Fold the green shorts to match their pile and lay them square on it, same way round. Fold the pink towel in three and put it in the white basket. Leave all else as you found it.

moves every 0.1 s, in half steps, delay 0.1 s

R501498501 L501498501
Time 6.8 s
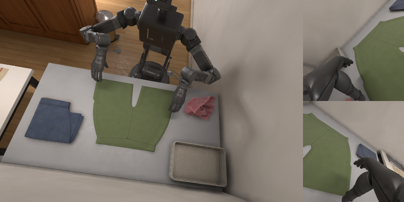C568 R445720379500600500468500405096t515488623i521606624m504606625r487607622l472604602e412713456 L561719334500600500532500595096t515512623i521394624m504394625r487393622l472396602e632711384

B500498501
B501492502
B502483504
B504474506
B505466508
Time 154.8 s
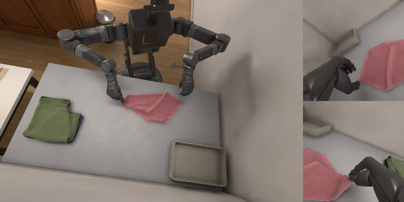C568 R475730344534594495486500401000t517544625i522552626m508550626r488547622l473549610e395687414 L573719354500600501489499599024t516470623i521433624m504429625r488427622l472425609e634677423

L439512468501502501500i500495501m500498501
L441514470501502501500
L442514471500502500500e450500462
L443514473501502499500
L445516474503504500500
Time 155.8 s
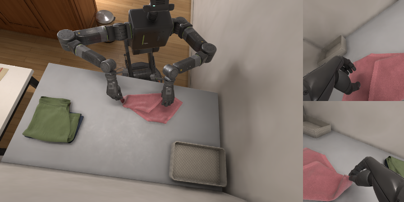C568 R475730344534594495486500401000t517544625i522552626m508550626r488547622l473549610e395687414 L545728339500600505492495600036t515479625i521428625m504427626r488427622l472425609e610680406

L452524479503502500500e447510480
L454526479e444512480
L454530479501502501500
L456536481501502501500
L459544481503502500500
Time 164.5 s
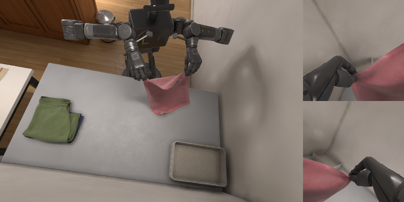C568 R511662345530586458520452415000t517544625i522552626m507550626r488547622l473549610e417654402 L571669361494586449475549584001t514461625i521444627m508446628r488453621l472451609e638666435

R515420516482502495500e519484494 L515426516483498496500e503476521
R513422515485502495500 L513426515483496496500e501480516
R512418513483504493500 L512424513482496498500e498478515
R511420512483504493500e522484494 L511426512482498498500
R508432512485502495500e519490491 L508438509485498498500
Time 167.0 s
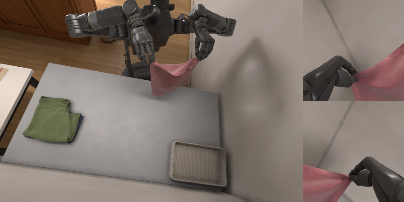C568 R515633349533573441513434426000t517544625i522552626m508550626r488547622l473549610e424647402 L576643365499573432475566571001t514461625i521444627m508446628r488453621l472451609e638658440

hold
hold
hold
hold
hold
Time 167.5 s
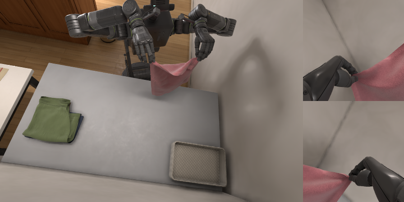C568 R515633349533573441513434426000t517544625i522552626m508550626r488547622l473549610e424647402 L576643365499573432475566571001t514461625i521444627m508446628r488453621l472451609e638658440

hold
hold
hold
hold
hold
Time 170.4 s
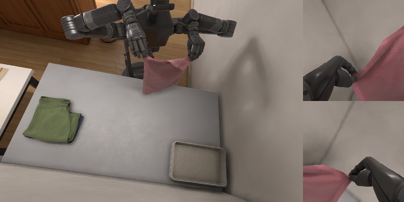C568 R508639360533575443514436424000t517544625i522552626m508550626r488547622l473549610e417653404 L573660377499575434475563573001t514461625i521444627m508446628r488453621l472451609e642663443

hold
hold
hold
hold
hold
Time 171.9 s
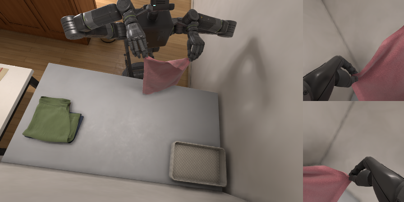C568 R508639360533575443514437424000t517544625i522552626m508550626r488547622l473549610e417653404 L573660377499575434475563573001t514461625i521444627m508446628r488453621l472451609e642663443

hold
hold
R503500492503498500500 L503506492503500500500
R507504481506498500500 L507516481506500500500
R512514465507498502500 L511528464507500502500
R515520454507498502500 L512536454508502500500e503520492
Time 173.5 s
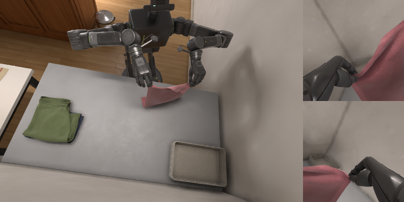C568 R516661332530587460521453414000t517544625i522552626m508550626r488547622l473549610e424659392 L580685349494587451475547585001t514461625i521444627m508446628r488453621l472451609e643676435

R512546454508500503500 L512544454508502500500
R511546455508498503500 L512546454508500500500
R511544455510498502500 L512546454510500502500
R510544454510498502500 L510544454508502503500e490514482
R512544454508498503500 L511544455507502502500
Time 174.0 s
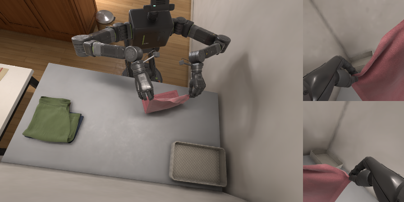C568 R519673320528590468523461411000t517544625i522552626m508550626r488547622l473549610e429663386 L584698337492591459476539589001t514461625i521444627m508446628r488453621l472451609e641682430

R512544454507498502500 L512544454507502502500
R512544454507500502500 L512546454508502500500
R512546454507500502500 L512546454507502502500
R511544455507498502500 L511546455507500502500
R511544455507498502500 L512544454507500502500
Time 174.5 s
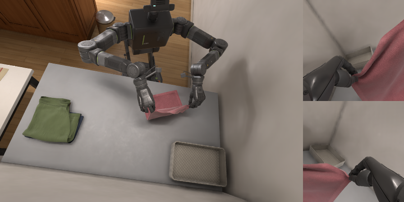C568 R522686308527593475525468409000t517544625i522552626m508550626r488547622l473549610e435668381 L587710325490593465477532592001t514461625i521444627m508446628r488453621l472451609e637686425

R511544455505498503500 L512544454507502502500
R512546454505500503500e538516479 L512544454506502500500
R512546454507500502500e542512481 L512544454506502500500
R512544454507500502500e544520480 L512544454507500502500
R511542455505498503500e544526480 L512544454506500500500
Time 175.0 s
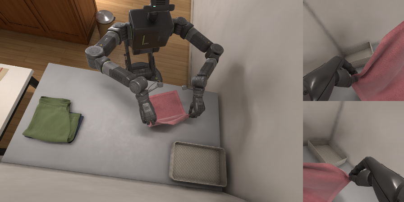C568 R526699294525595481527475407000t517544625i522552626m508550626r488547622l473549610e446673375 L591723311488595472478525594001t514461625i521444627m508446628r488453621l472451609e630692417

R511546455504498502500e548526479 L511546455506500500500
R511546452503500500500e549530480 L511546455
R512542454503500500500e553530482 L512542454501500501500
R512546454e558530483 L511548455503500500500
R511540455501500501500e562530485 L511542455
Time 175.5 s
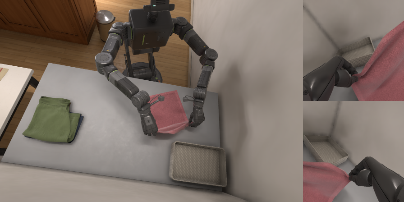C568 R529710284524596485528479406000t517544625i522553626m508550626r488547622l473549610e455679371 L593734301487596475478521595001t514461625i521444627m508446627r488453621l472451609e623696411

R508534464501500501500e557528489 L508534464
R506526476 L507524475500500500500
R503512489 L503510489
L501502499
L500498503500500500500
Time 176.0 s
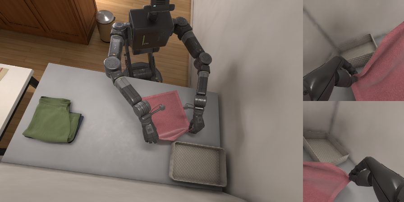C568 R531717276523596486528480406000t517544625i522553626m508550626r488547622l473549610e466684369 L595741293487596476478520595001t514461625i521444627m508446627r488453621l472451609e613700406

hold
hold
hold
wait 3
R499498514 L501496510
R499500525 L502498517497500500500
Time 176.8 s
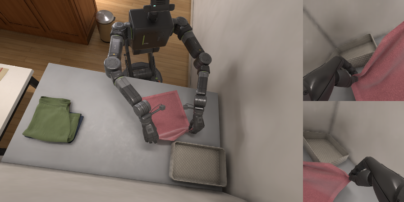C568 R531717276523596486528479406000t517544625i522553626m508550626r488547622l473549610e466684369 L595741293487596476478520595001t514461625i521444627m508446627r488453621l472451609e613700406

R496504541497500500500 L503500524496500498500
R496510552 L501504528494500500500
R496514555496502498500 L501506528494500500500
R497516554496502498500 L501508526493500498500e530504519
R496520552 L502508520493498498500
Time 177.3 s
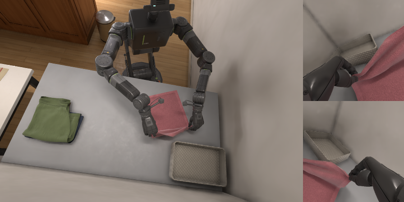C568 R530720286524596483527476407000t517544625i522552626m508550626r488547622l473549610e454682371 L596742298488595472478525594001t514461625i521444627m508446627r488453621l472451609e620701410

R496526549497500500500 L502510517494498500500
R494528548 L502510514494500500500
R494532548499500499500 L503514516494500500500
R493532544499500499500 L502512514494500500500
R493534541497500500500 L502512514494498500500
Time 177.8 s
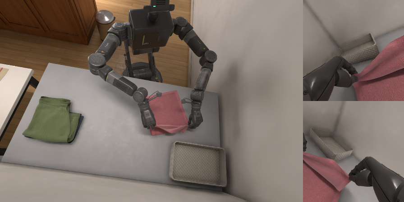C568 R529727298525595480526474407000t517544625i522552626m508550626r488547622l473549610e444684373 L596746302489594467477530593001t514461625i521444627m508446628r488453621l472451609e626703414

R493536541497500500500 L501510513494498500500
R492538539 L498510515494500500500
R491540538499500499500 L496508517494500500500
R491540535497500500500e480518507 L496508517496498498500
R491542532497500500500e484520506 L495508515496498498500
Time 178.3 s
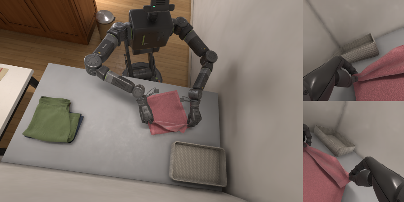C568 R526738308525594478526471408000t517544625i522552626m508550626r488547622l473549610e436690375 L596749305490592462476535591001t514461625i521444627m508446628r488453621l472451609e629707417

R493542531e490522504 L495508515494500500500
R493544528499500499500e490526504 L498508515494500500500
R494544524 L496510517494500500500
R496538520 L496506514496500498500
R498528513 L497504511496500498500
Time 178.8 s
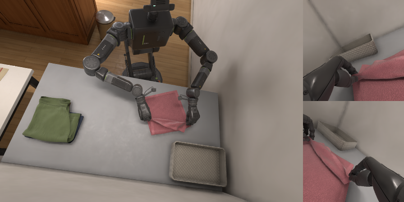C568 R525749314526594476526470408000t517544625i522552626m508550626r488547622l473549610e433696376 L595752309491590458476539589001t514461625i521444627m508446628r488453621l472451609e631711420

R498514507
hold
hold
R500496503
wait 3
R500498500
hold
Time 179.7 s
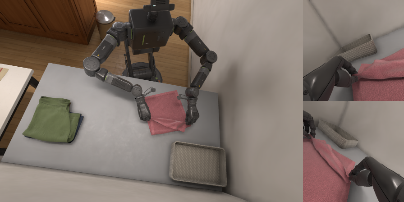C568 R524751315526594477526470408000t517544625i522552626m508550626r488547622l473549610e433697377 L595752309492590457476540589001t514461625i521444627m508446628r488453621l472451609e632711421

hold
hold
Lt506462479i499521490m497514492r500498501l499498501
L501496504t503484492i500506496m497501496r499488502l498490501
Lt501510499i501488499m497486498r499479501l499478501
L501496504t501520500i501484500m498482499r500478500l500477500
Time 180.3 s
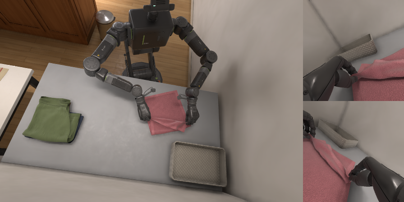C568 R524751315526594477526470408000t517544625i522552626m508550626r488547622l473549610e433697377 L595752309492590457476540589005t514461623i521441625m505441626r487441623l471440611e632711421

L500496503t501524500i500482499m498482499r501485499l501487499
L500492503t500514500i500490499m499491499r501492499l502493499
L500484503504500499500t500504500i500497500l501496499
L500474500509500498500m500501500
L499466499516500497500
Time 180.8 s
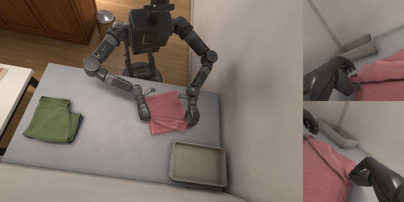C568 R525751315526594477526470408000t517544625i522552626m508550626r488547622l473549610e433697377 L595750309492591459477538589042t515482624i521425625m504425625r488426622l472424609e632710421

L499462499519500494500t500499500i500501500e484452476
L496472496520500493500e476456473
L493486490520500493500
L490494480520500495500
L486498469519500494500
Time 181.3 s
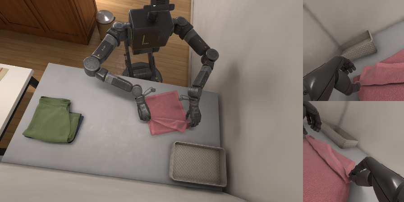C568 R524751315526594476526470408000t517544625i522552626m508550626r488547622l473549610e433697377 L594745308497597474478524594040t515481624i521426626m504426625r488426622l472423609e628701415

L481498461520498493500
L478496455517498492500
L478494461514500495500
L483496469510500496500
L491498484506500497500
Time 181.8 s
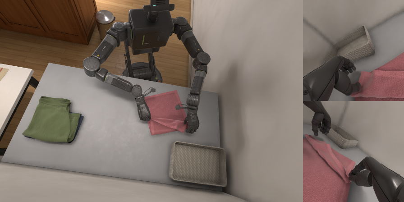C568 R524751315526594477526470408000t517544625i522552626m508550626r488547622l473549610e433697377 L590745298501600490478510597040t515481624i521426626m504426625r488426622l472423609e609698404

hold
L503498503
hold
hold
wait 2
R500496506 L501498507 B502500500
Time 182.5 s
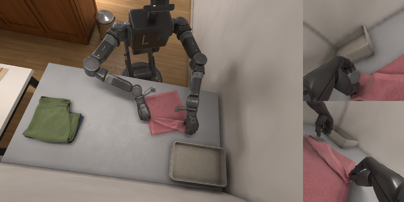C568 R524751315526594477526470408000t517544625i522552626m508550626r488547622l473549610e433697377 L589745297502600492479509597040t515481624i521426626m504426625r488426622l472423609e603698401

R499496511 L501498513 B504500500
R498498515 L499498517 B507500500
R496500520 L496498522 B510500500
R496498525 L494498527 B512500500
R496498528 L496498528 B513500500
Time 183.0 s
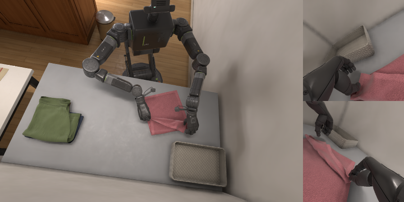C568 R524751314526594476526470408000t517544625i522552626m508550626r488547622l473549610e432697375 L589745297502600491478509597040t515481624i521426626m504426625r488426622l472423609e608698400

R494496532 L494496532 B514500500
R491496532 L492496534e528492513 B515500500
R493498531 L491498532 B514500500
R494498529 L494498529 B513500500
R494498527 L494496527 B512500500
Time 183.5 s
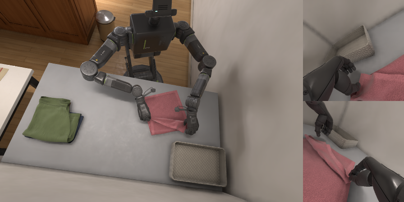C568 R524751314526594476526470408000t517544625i522552626m508550626r488547622l473549610e430698368 L589745296502600492478509597040t515481624i521426626m504426625r488426622l472423609e619696396

R496496525 L497494524 B510500500
R496498517 L496498517 B507500499
R499498511 L498498513 B504500499
R500496506
hold
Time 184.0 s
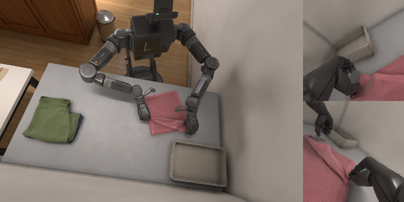C568 R524751314526594476526470408000t517544625i522552626m508550626r488547622l473549610e429698366 L589745296502600492479509597040t515481624i521426626m504426625r488426622l472423609e622696394

hold
hold
hold
L500500500503500500500t500497500i500504500m500503500r500503500l500504500
L499500496507500502500t500495500i500505500m500504500r500505500l500505500
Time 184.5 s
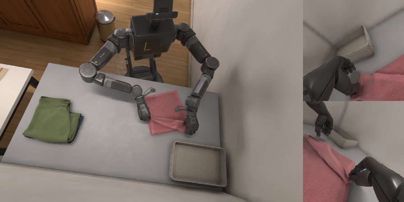C568 R524751314526594477526470408000t517544625i522552626m508550626r488547622l473549610e429698366 L589745296502600492479508597040t515481624i521426626m504426625r488426622l472423609e622696394

L498504491511500503500t500499500i500501500m500499500
L498508491514500504500t500492499i500505499m500501500
L496512490515500502500t500499500i500501500m500502500
L498512491515500502500t500495499i500504499m500502500
L498514491515500502500t501488497i500507498m500504499
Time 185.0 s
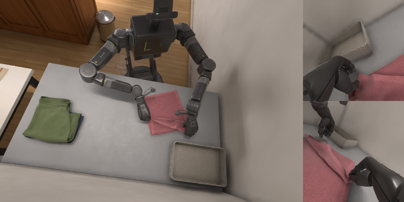C568 R524751314526594477526470408000t517544625i522552626m508550626r488547622l473549610e429698366 L588747294500600503479497598029t515474624i521431625m504430625r488430622l472428609e616697391

L499516493517500504500t500502500i500499500m500501500
L499518493514500504500
L500520494514500504500m500499501
L502520496513500502500t500503501
L500522497510500502500
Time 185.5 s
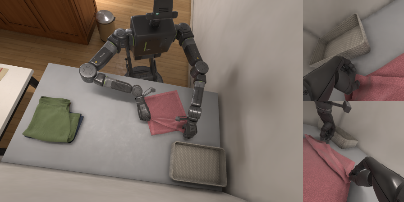C568 R524751314526594477526470408000t517544625i522552626m508550626r488547622l473549610e429698366 L588753292496598518479482596030t515476624i521431625m504430625r488430622l472428609e600699385

L500520500507500502500
L500514503506500500500
L501506504503500500500
hold
hold
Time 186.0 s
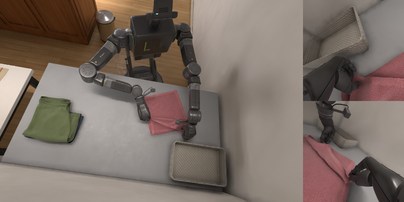C568 R524751314526594477526470408000t517544625i522552626m508550626r488547622l473549610e429698366 L587756292495597522479477595031t515476624i521431625m504430625r488430622l472428609e591700383

hold
hold
Lt500499500
L503498506
hold
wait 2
